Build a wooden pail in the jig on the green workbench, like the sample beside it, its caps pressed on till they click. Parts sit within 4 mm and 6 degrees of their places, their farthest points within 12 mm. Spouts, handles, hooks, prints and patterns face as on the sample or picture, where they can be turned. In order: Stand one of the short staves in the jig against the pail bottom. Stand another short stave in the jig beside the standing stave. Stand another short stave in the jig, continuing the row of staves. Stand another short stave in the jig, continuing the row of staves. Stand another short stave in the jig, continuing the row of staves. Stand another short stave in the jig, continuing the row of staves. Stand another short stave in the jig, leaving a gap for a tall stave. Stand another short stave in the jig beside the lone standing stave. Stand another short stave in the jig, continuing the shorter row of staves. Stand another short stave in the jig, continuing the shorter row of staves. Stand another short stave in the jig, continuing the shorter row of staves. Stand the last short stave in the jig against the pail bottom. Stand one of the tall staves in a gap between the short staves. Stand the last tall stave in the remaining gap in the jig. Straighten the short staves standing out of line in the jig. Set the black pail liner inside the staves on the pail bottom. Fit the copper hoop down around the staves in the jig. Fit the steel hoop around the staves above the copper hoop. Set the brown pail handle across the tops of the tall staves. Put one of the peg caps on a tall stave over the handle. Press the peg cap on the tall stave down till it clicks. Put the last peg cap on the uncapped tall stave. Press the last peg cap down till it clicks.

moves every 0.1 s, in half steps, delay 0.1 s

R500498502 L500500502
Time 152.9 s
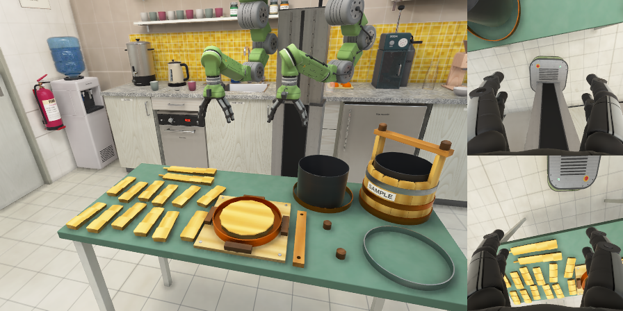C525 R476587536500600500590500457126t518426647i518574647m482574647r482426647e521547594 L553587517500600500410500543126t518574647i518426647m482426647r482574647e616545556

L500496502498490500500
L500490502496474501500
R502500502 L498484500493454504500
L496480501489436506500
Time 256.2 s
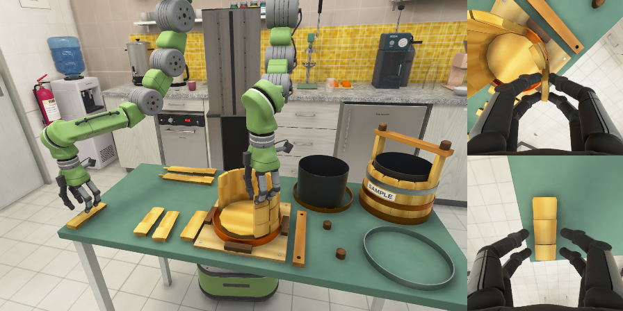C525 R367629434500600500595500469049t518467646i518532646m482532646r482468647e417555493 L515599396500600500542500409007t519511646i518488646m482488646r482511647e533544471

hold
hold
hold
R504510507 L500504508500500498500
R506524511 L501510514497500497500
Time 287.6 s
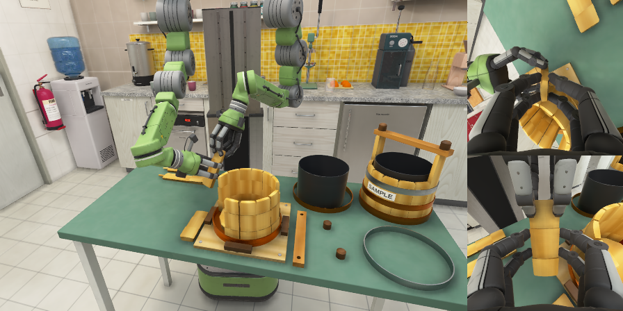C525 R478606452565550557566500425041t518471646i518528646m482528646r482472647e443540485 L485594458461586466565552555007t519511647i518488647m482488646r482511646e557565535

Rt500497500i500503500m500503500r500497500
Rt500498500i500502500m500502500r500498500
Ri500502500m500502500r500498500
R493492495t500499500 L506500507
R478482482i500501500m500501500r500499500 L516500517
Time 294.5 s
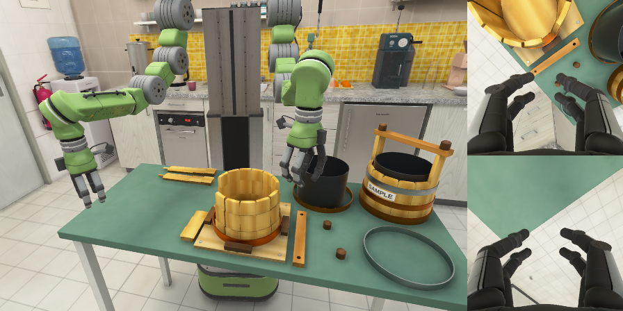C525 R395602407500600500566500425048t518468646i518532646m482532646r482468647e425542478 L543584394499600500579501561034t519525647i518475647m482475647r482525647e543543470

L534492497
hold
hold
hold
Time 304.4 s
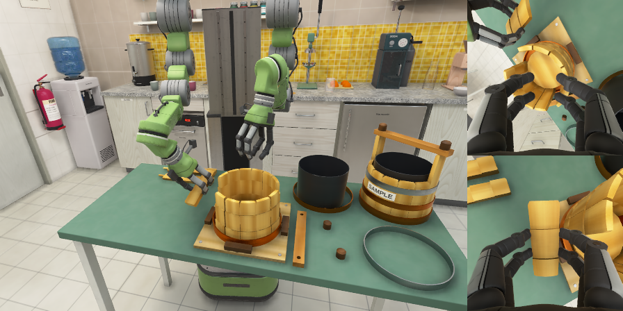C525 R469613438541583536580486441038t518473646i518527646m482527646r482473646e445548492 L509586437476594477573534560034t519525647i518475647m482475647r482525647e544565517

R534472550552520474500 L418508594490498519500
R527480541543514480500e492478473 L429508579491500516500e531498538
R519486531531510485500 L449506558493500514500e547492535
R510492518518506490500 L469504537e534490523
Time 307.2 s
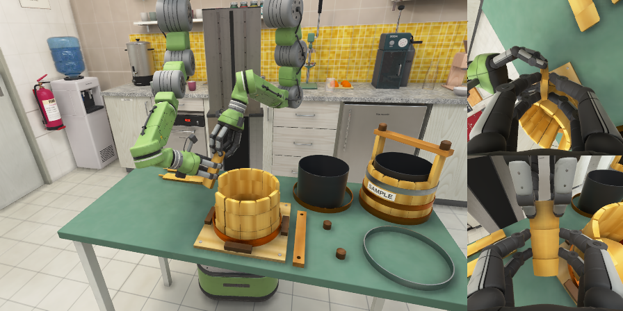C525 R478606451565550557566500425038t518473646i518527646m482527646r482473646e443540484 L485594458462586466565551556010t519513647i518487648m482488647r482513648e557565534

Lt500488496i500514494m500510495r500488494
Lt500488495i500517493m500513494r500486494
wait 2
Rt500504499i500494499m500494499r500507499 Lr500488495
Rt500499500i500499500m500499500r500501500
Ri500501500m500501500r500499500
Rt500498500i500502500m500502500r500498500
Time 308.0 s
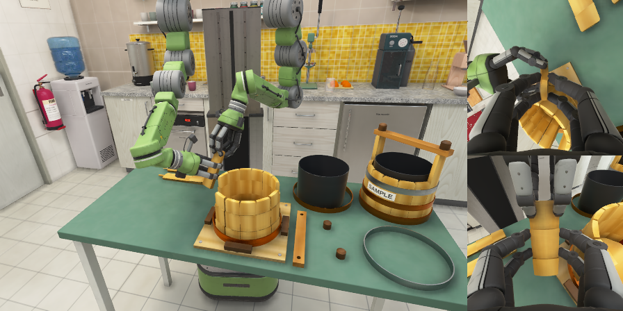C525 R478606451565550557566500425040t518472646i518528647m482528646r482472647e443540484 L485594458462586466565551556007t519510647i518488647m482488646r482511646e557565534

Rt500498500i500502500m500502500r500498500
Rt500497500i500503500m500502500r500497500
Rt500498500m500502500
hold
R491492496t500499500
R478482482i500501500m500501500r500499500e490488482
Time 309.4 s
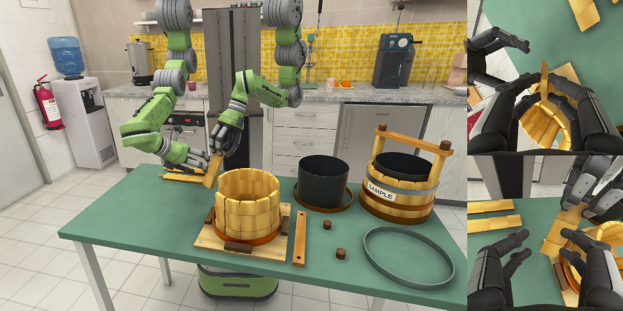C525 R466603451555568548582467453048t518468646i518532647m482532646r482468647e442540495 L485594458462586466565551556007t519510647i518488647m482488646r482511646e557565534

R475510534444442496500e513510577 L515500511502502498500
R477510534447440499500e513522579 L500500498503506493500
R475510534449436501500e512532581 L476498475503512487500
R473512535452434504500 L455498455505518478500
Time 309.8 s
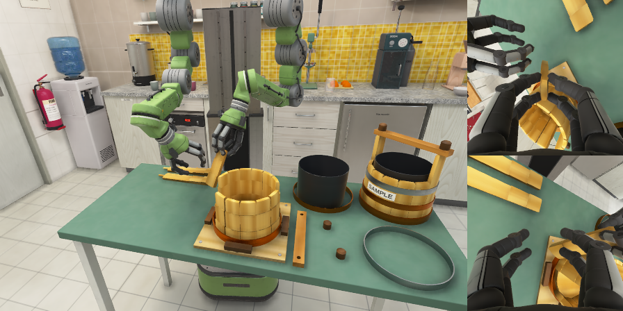C525 R460606458540585535589456506048t518468646i518532647m482532646r482468647e444543512 L487594459463587468568549555007t519510647i518488647m482488646r482511646e557565534

R474510532455432508500 L440496433510524473500
R475512534459432509500 L434498416513528468500
R482518547462430513500 L447500401515532468500
R492526565465430516500 L472500391517534467500
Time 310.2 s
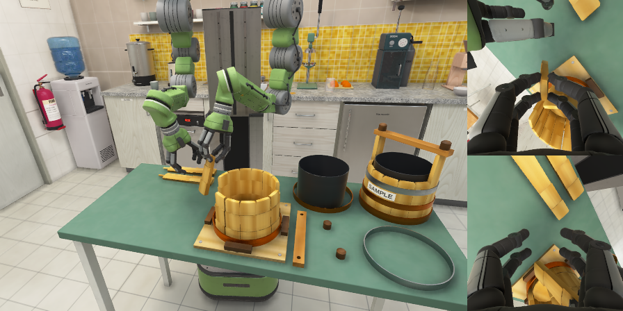C525 R454609465522596519575471560048t518468646i518532647m482532646r482468647e446551529 L476595446476595479583532545007t519510647i518488647m482488646r482511646e538566512

R504532583471434517500 L495500393518534471500
R515536595479444515500 L510500406517530476500
R519542586485458514500 L524506425513524483500
R513550561490472508500 L535512445506516490500
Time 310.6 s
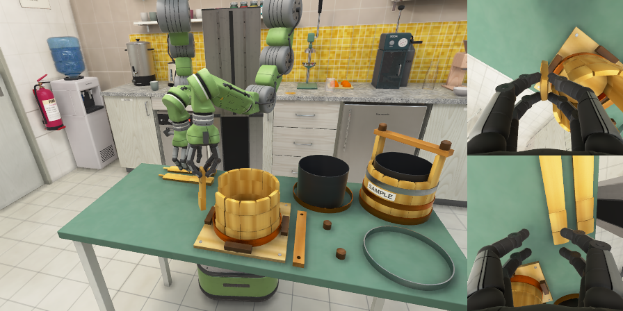C525 R453616480505600505541493591048t518468646i518532647m482532646r482468647e443554554 L473595424493600496596508527007t519510647i518488647m482488646r482511646e521555487

R507554533495484505500 L539514463503508495500
R505554515 L538514475
R505540503 L528512486
R502518502
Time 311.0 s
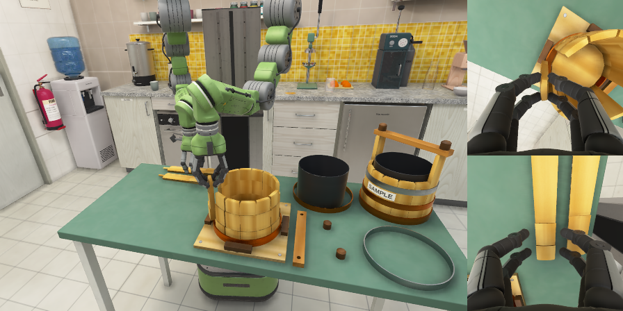C525 R455627489500600501527500596048t518468646i518532647m482532646r482468647e437553563 L481598415498600500598502519007t519510647i518488647m482488646r482511646e520551479

hold
hold
L501498504
R502506502 L507502503498500500500
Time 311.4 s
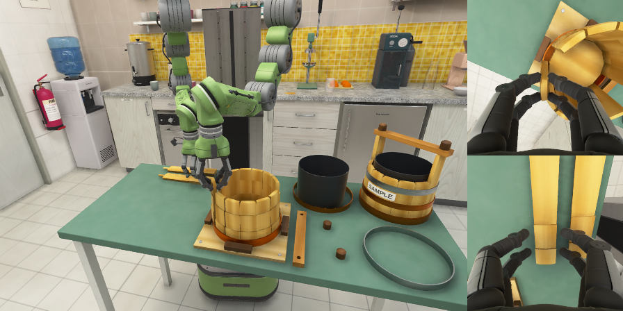C525 R455629489500600501528500596048t518468646i518532647m482532646r482468647e437554563 L482599414498600500598502519007t519510647i518488647m482488646r482511646e521552479

R508518500498502498500 L513506501497500503500
R508528500 L515512501
R506532501 L508516500
R502530502 L502520502
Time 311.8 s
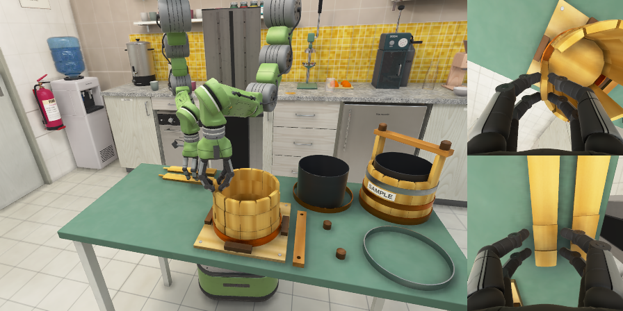C525 R456633489500600500528500596048t518468646i518532647m482532646r482468647e437554562 L484600414497600499598503520007t519510647i518488647m482488646r482511646e523553481

R502522502 L500520502
R500512502 L500514502
hold
hold
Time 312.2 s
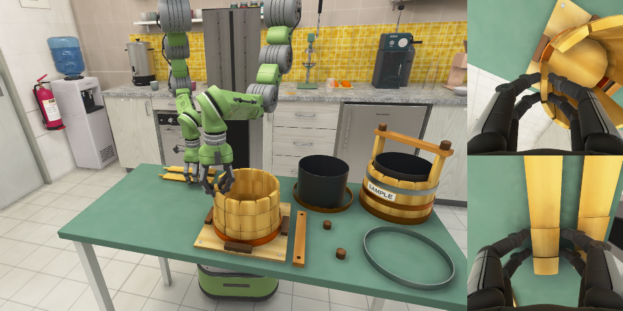C525 R456638489501600500528500596048t518468646i518532647m482532646r482468647e437556561 L484604414497600499598503519007t519510647i518488647m482488646r482511646e523554481

R502500502
L502500502
Rt500504500i500495500m500495500r500505500 Lt500495498i500509497m500506498r500494498
Lt500501500i500501500m500501500r500499500
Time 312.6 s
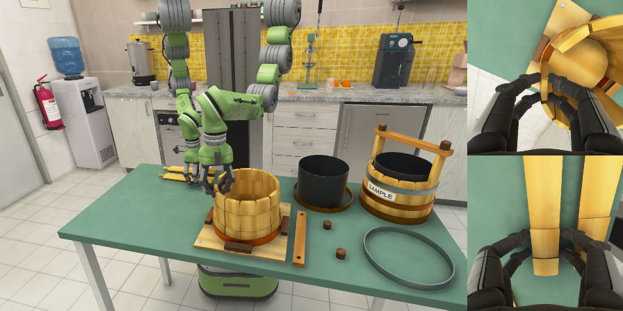C525 R456638489501600500528500596048t518468646i518532647m482532646r482468647e437556561 L484604414497600499598503519007t519510647i518488647m482488646r482511646e523554481

Rt500504500i500495500r500505500 Li500499500m500499500r500501500
Rt500504500i500495500m500495500r500505500 Lt500501500i500498500m500498500r500502500
Rt500501500i500497499m500498500r500503499 Lt500502500i500498500m500498500r500502500
Rt500504499i500492498m500492498r500508498 Lt500503500i500497500m500497500r500503500
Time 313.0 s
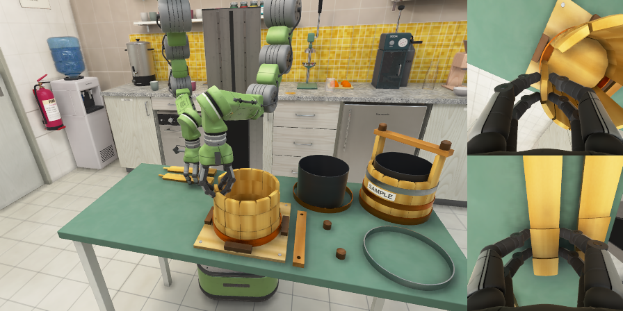C525 R456638489501600500528500596041t518472646i518528647m482528647r482472647e437556561 L484604414497600499598503519011t519512647i518486648m482486646r482513647e523554481

Rt500508498i500487496m500487497r500513496 Lt500509499i500492499m500492500r500508500
Rt500509497i500486496m500486496r500514496 Lt500512499i500489499m500488500r500511500
Rt500509498 Li500491499m500491500
Rt500508498 Lt500505500i500495500m500495500
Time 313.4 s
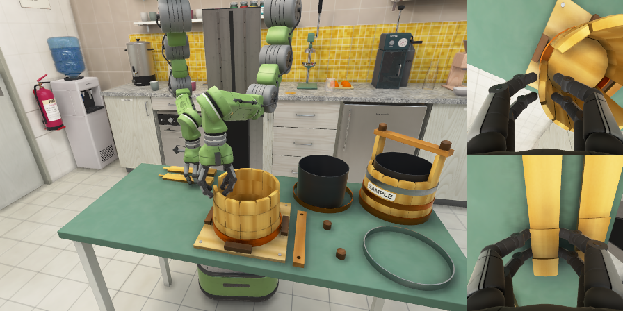C525 R456638489501600500528500596038t518472646i518527646m482527646r482472646e437556561 L484605414497600499598503519028t519522646i518478647m482478647r482521647e523554481

hold
Rm500488497
R500490502
R500476502
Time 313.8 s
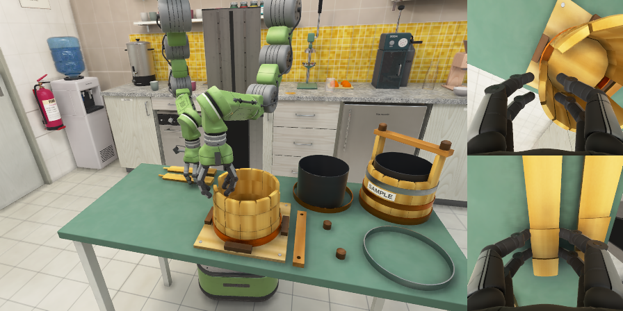C525 R456638489501600500528500596038t518472646i518527646m482527646r482472646e437556561 L484605414497600499598503519034t519525647i518475647m482475647r482525647e523554481

R500458502
R502438500500502500500
R500436490502508500500
R497448478503516497500
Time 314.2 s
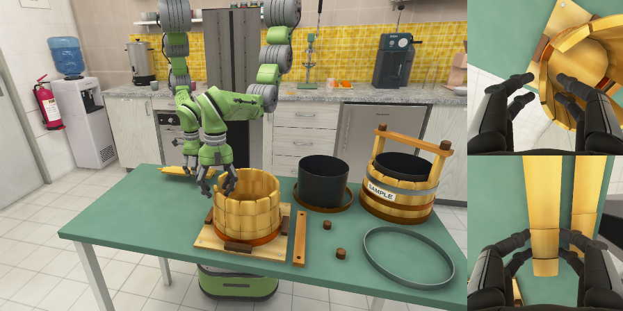C525 R456628488501600499530500596038t518472646i518527646m482527646r482472646e437554563 L484604414497600499598503519034t519525647i518475647m482475647r482525647e523554481

R496468464507526494500
R495480450510534492500
R492486436514544491500 L502488502
R489488424518552490500e527524400 L500466502
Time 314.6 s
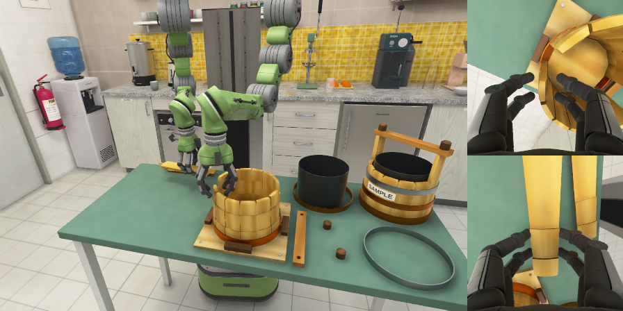C525 R455622480506600505548493587038t518472646i518527646m482527646r482472646e442555556 L484604414497600499598503519034t519525647i518475647m482475647r482525647e523554481

R488488417520556489500 L501448506498504500500
R487488415521556491500 L503444512497512503500
R487488421523556493500 L505454521493528506500
R488486427525556494500 L507472533487548507500
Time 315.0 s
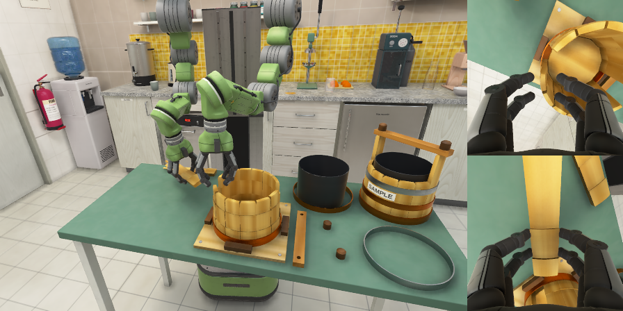C525 R453620462518597515577477559038t518472646i518527646m482527646r482472646e446558533 L484594415495600497599505513034t519525647i518475647m482475647r482525647e523553482

R488486435526556496500 L509486543483562508500
R488488445528556498500 L511488549479570509500
R486488456531554499500 L509488551477574507500
R486488462531554501500 L509488551474576504500
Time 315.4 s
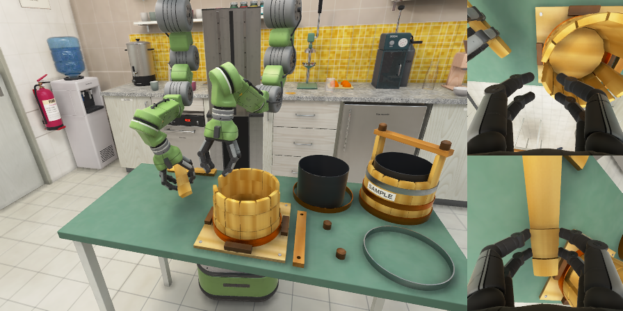C525 R450617449529592525592466518038t518472646i518527646m482527646r482472646e444554512 L486591423486598487594510467034t519525647i518475647m482475647r482525647e529557492

R485488470533552503500 L505488550472574502500
R485488477533552503500 L501490551470574503500
R484488483536550504500 L495490550467572501500
R483490489538550506500 L489490552465570498500
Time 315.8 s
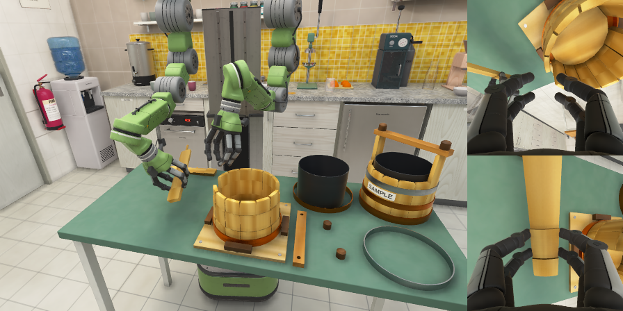C525 R447615443539585534591469474038t518472646i518527646m482527646r482472646e440547497 L486588434474594477563498422034t519525647i518475647m482475647r482525647e537561506

R482488492539548508500 L483488553462570496500
R482488494539546508500 L479488554462568494500
R485490495537540508500 L475490553459566493500
R489492494532534507500e479484460 L468490552457566491500e523500530
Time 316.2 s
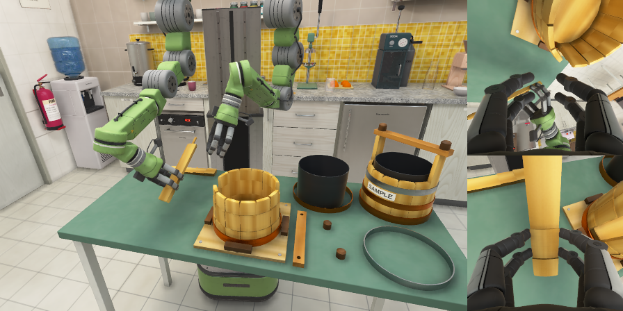C525 R443612441549576543577486437038t518472646i518527646m482527646r482472646e434539486 L481586444464587468517472405034t519525647i518475647m482475647r482525647e544563519

R493492495524524507500e484496473 L465490553455564490500e544494543
R496494499515514505500 L461490554452562488500
R498496500507508503500 L461488554450558488500
L464490551454554488500
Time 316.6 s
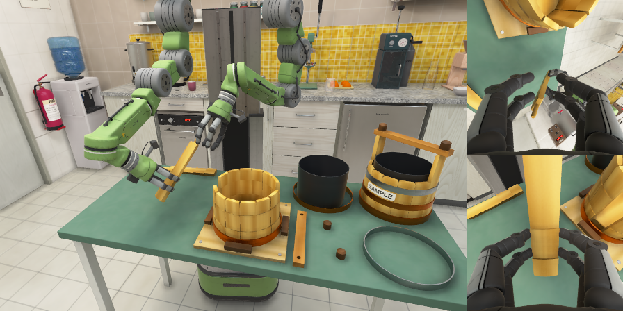C525 R442611440553571547566500425038t518472646i518527646m482527646r482472646e431537479 L473583454454579459471443423034t519525647i518475647m482475647r482525647e553563528

L471492543461544488500
L478494529470532492500
L487496517483520496500
L496498509
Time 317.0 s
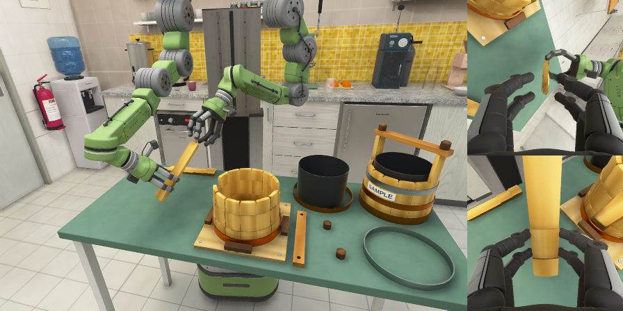C525 R442611441553571546566500425038t518472646i518527646m482527646r482472646e431537479 L467582462447571453448430452034t519525647i518475647m482475647r482525647e561562530

R500498502
hold
hold
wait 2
L502500500
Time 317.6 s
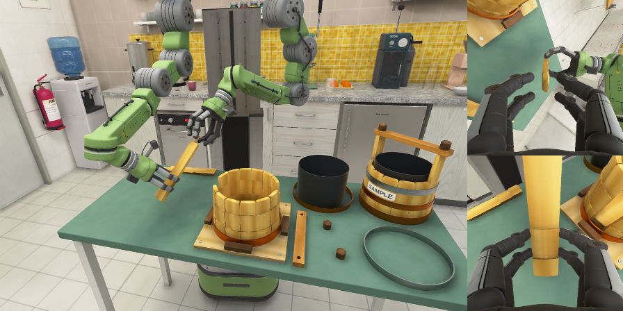C525 R442611440553571546566500425038t518472646i518527646m482527646r482472646e431537479 L467582462447571453447429453034t519525647i518475647m482475647r482525647e562562531

hold
hold
hold
L488516492498500500500t500495500i500506500m500505500r500495500
L476532483
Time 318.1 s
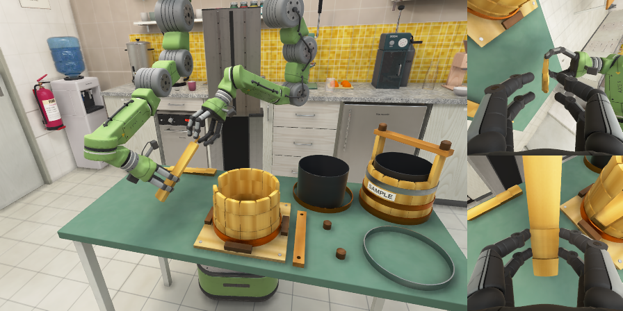C525 R442611440553571546566500425038t518472646i518527646m482527646r482472646e431537479 L467582462447571453447429453034t519525647i518475647m482475647r482525647e562562531

L468538476t500495500i500506500m500505500r500495500
L470538476t500495500i500506500m500505500r500495500
L477530480t500495500i500506500m500505500r500495500
L485522487t500495500i500506500m500505500r500495500
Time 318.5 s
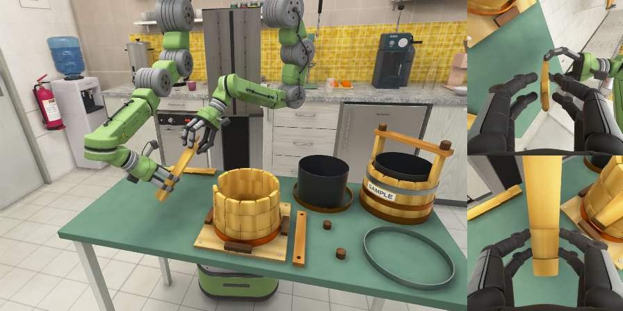C525 R442611440553571546566500425038t518472646i518527646m482527646r482472646e431537479 L461589457447570453447429454022t519519647i518481647m482480647r482520647e557564528

L493512495t500495500i500506500m500505500r500495500
Lt500495500i500506500m500505500r500495500
Lt500495500i500506500m500505500r500495500
Lt499500500i500501499m500505500r500494500
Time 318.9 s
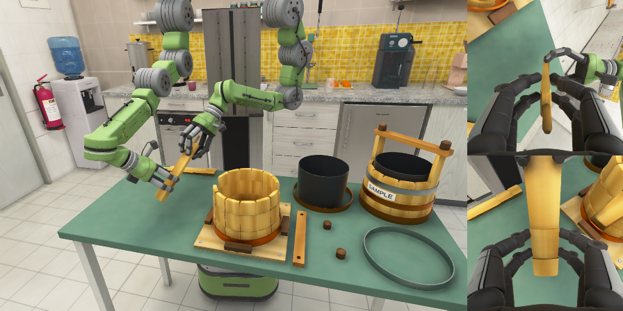C525 R442611440553571546566500425038t518472646i518527646m482527646r482472646e431537479 L458593455447570453447429454010t519513647i518487647m482486647r482514647e555565526

Lt500498499i500504498m500501499r500498499
Lt500495498i500509496m500506497r500494497
Lt500491496i500514494m500511495r500489494
Lt500489496i500516493m500514494r500486494
Lt500490496
hold
Rt500506499i500491498m500490498r500510498
Rt500502499i500497499m500497499r500503499
Rt500499500i500501500m500501500r500499500
Rt500499500i500501500m500501500r500499500
Rt500498500i500502500m500502500r500498500
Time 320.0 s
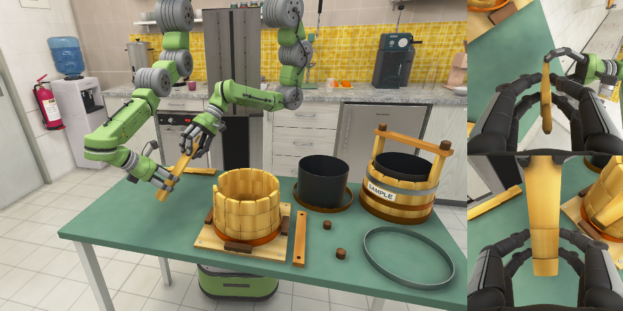C525 R442611440553571546566500425042t518471646i518529646m482529646r482471646e431537479 L458593455447570453447429454007t519512647i518489647m482488646r482511646e555565526

Rt500498500i500502500m500502500r500498500
Rt500497500i500503500m500503500r500498500
Rt500499500i500502500m500502500
R500496500i500502500m500502500r500499500 L503498503
R492486493r500499500 L514498509
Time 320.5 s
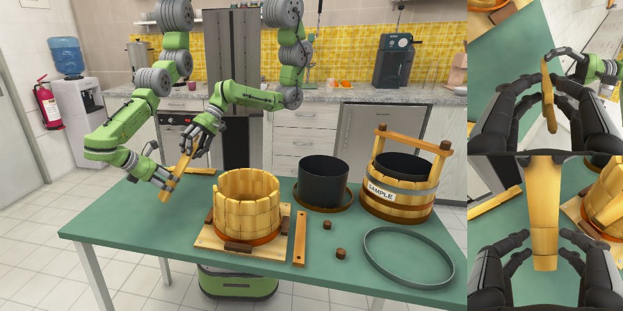C525 R442611440553571546566500425047t518468646i518531646m482531646r482469646e431537479 L458593455447570453447429454007t519512647i518489647m482489646r482511646e555565526

R482472485t500499500r500499500e488486484 L523498513500500502500
R477464480e485480479 L521496495507494503500
R477466480e485478477 L513494466513486503500
R485476489i500501500e490486484 L506490427522478505500
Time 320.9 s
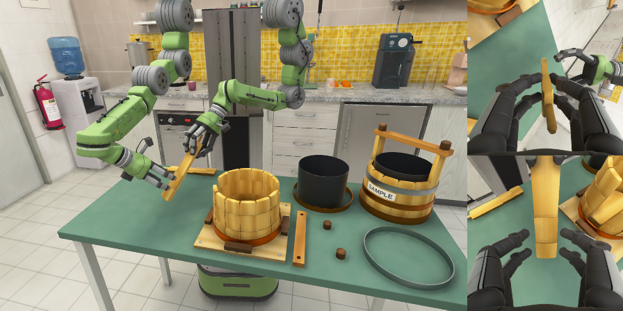C525 R438607438553571546566500425048t518468646i518532646m482532646r482468646e429534477 L462593456447571454448430452007t519512647i518489647m482489646r482512646e557564528

R496490499498496498500 L504492399530470506500
R512498508491490498500 L504488378534464507500
R529498518483482496500 L506486372536460506500
R548498530472472494500 L512482370534458507500
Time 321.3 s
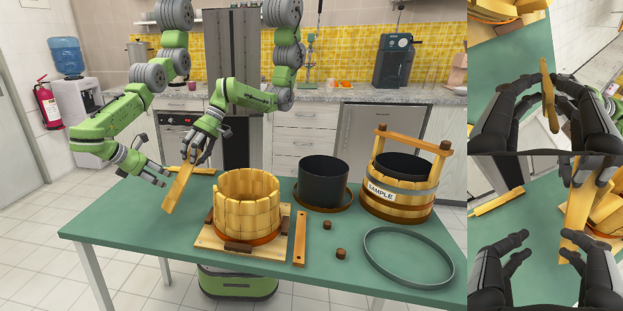C525 R437604436552572546568498427049t518467646i518532646m482532646r482468646e429533476 L463591436453578459463440429007t519512647i518489647m482489646r482512646e542564517

R562498540463462492500e545522574 L519480373534456505500
R572498546459454491500e549516581 L528482377533456503500i500514494m500512495e447464383
R576496549457448491500 L539482379531454503500
R573500553459444493500 L556482383529452502500
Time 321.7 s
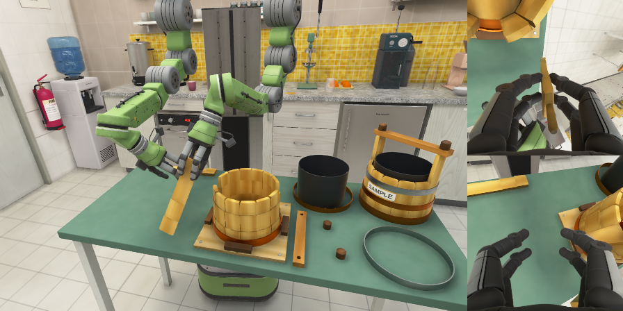C525 R448604443545580539584478450049t518467646i518533646m482532646r482468646e438537492 L466588409461586467491460409007t519512647i518489647m482489646r482512646e529558493

R567502555462444494500 L573480394529452500500
R557506561462442494500 L591484410529452500500
R546508568462440496500 L602482426526450498500
R533512577465438500500 L615482446526450496500
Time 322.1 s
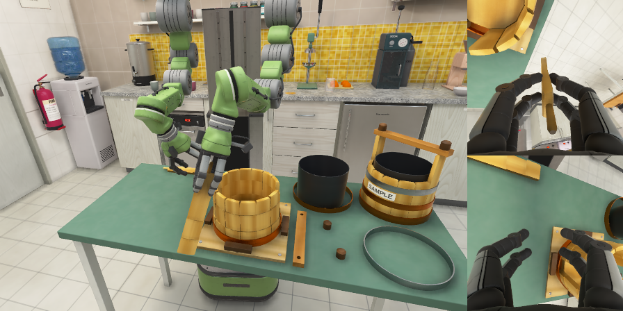C525 R462605454534589530594466496049t518467646i518533646m482532646r482468646e445544512 L481586386470592475524482405007t519512647i518489647m482489646r482512646e526547472

R522514583467438501500 L625484464524450497500
R507520589470438503500 L628486488521448495500
R494524595472436504500e482528613 L629490508523448493500e522490489
R484528602475436506500e488518564 L622494532523448491500e540500504
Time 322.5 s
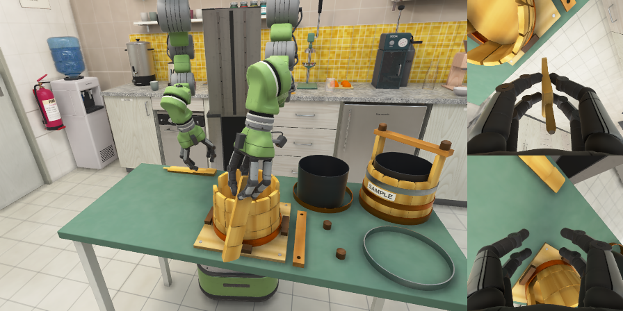C525 R466608470521596519585472545049t518467646i518533646m482532646r482468646e445549535 L507583378480596483557498418007t519512647i518489647m482489646r482512646e534540462

R476528604475436508500 L614498555520448489500
R472528605475436508500 L595500579518446490500
R471528603477438509500 L573504601518448488500
R476524585484448510500 L548504604516454488500
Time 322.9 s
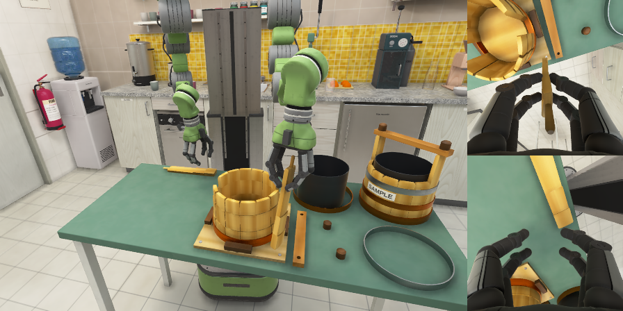C525 R462614491509599509555488583049t518467646i518533646m482532646r482468646e438550561 L531582388490599492584504446007t519512647i518489647m482489646r482512646e541543467

R478524568488458511500 L527506592512462489500e502506565
R485534544493472508500 L499508570510472492500t500489495i500513495m500511496e496496554
R492548526497482503500 L478508548507484494500e490494539
R498550511 L464508531e487496525
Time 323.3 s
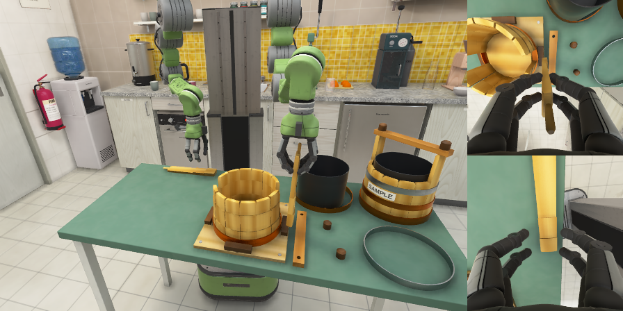C525 R457620506501600501527499596049t518467646i518533646m482532646r482468646e423542573 L538583407499600498596501473007t519512647i518489647m482489646r482512646e543545481

R501540504 L461506517e487494515
R502522502 L475502510502500500500
R500508502
Re491540506 L498498502t500490496i500515494m500513495
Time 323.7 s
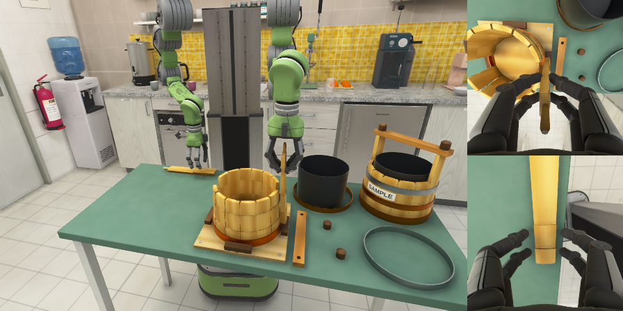C525 R456629507501600501523499597049t518467646i518533646m482532646r482468646e422544572 L531585411500600500597500476007t519511646i518488647m482488646r482511646e540544484

Re491540506
R500494502 L500494502
hold
R502500502 L498496502
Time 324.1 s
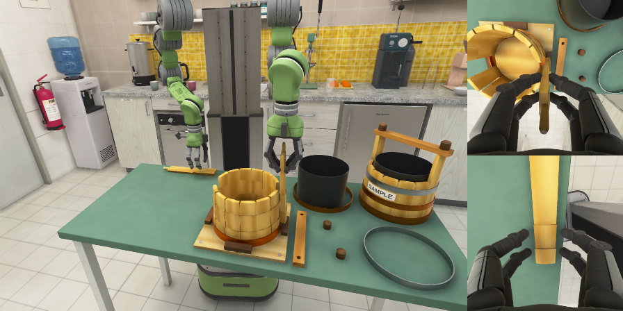C525 R456629507501600500524499597049t518467646i518533646m482532646r482468646e422544573 L531584411500600501597500476007t519511646i518488647m482488646r482511646e540544484

R504512501498500502500 L492500508501500504500
R506524501498502502500e484518483 L485502514502500508500e501500504
R506532501 L486502511502500508500e502498510
R502532502 L493502508499500506500e502496510
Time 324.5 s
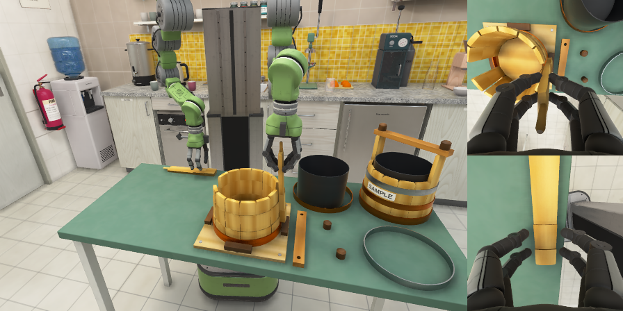C525 R457631507500600500524500597049t518467646i518533646m482532646r482468646e420545570 L529585413497600501597503476007t519511646i518488647m482488647r482511646e540544485

R500526502e503502497 L499504504e501500504
R500518502 L500508502
R500508502 L500512502500500500500
Re496512501 L498518502
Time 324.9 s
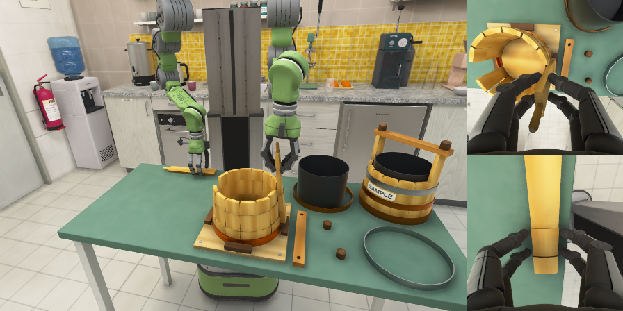C525 R457637507500600500525500597049t518467646i518533646m482532646r482468646e420547569 L528586413495600501597505476007t519511646i518488648m482488647r482511646e540544486

R500500502 L498520502500502498500
L499526504501502496500t500492497m500514494
L499526504502500498500
L501524504i500517492m500513494
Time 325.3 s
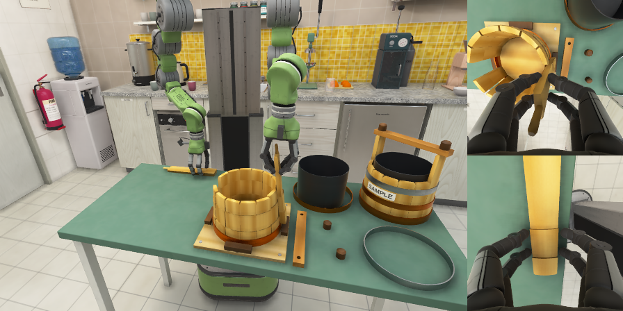C525 R457637508500600500525501597049t518467646i518533646m482532646r482468646e420548569 L528587413496600500597503476006t519510646i518487648m482488647r482510646e540545486

hold
hold
hold
hold
